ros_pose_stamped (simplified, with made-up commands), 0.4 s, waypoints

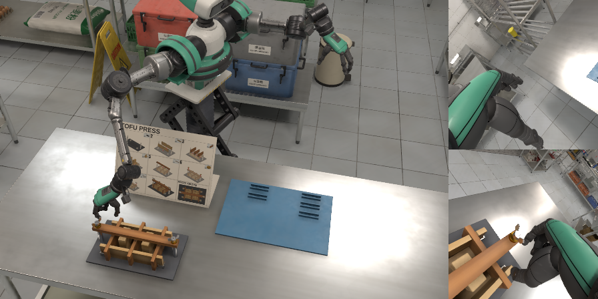R 135 -788 935, 0 0 -100, -70 -71 0, 29, tips 15 18 124, 15 79 126, 6 44 73, -10 41 66, -21 39 59. L 573 90 1275, 0 0 -100, -100 0 0, 96, tips 15 12 123, 21 -106 124, 4 -106 125, -13 -107 122, -28 -104 102. Base. Camera 1113 -1460 2330, -41 60 -69, 82 57 1
right_pose: {position: {x: 0.1346, y: -0.7883, z: 0.9348}, orientation: {x: 0.926, y: -0.378, z: 0.001, w: 0.001}}
right_gripper: {position: 0.0289}
right_thumb: {thumb_x: 0.0150, thumb_y: 0.0179, thumb_z: 0.1244}
right_index: {index_x: 0.0146, index_y: 0.0794, index_z: 0.1258}
right_middle: {middle_x: 0.0061, middle_y: 0.0442, middle_z: 0.0735}
right_ring: {ring_x: -0.0096, ring_y: 0.0405, ring_z: 0.0656}
right_little: {little_x: -0.0212, little_y: 0.0393, little_z: 0.0592}
left_pose: {position: {x: 0.5731, y: 0.0901, z: 1.2748}, orientation: {x: 0.707, y: -0.707, z: -0.001, w: 0.001}}
left_gripper: {position: 0.0960}
left_thumb: {thumb_x: 0.0151, thumb_y: 0.0120, thumb_z: 0.1231}
left_index: {index_x: 0.0211, index_y: -0.1057, index_z: 0.1242}
left_middle: {middle_x: 0.0040, middle_y: -0.1062, middle_z: 0.1253}
left_ring: {ring_x: -0.0125, ring_y: -0.1069, ring_z: 0.1216}
left_little: {little_x: -0.0281, little_y: -0.1044, little_z: 0.1022}
base: {forward: 0.0000, left: 0.0000, turn_left: 0.000}

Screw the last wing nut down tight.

right_pose: {position: {x: 0.1575, y: -0.8028, z: 0.9343}, orientation: {x: 0.949, y: -0.316, z: -0.001, w: -0.002}}
right_gripper: {position: 0.0320}
right_thumb: {thumb_x: 0.0148, thumb_y: 0.0150, thumb_z: 0.1244}
right_index: {index_x: 0.0154, index_y: 0.0790, index_z: 0.1252}
right_middle: {middle_x: 0.0063, middle_y: 0.0432, middle_z: 0.0739}
right_little: {little_x: -0.0210, little_y: 0.0393, little_z: 0.0593}
left_pose: {position: {x: 0.5734, y: 0.0901, z: 1.2751}, orientation: {x: 0.707, y: -0.707, z: -0.001, w: 0.000}}
base: {forward: 0.0001, left: 0.0002, turn_left: 0.000}
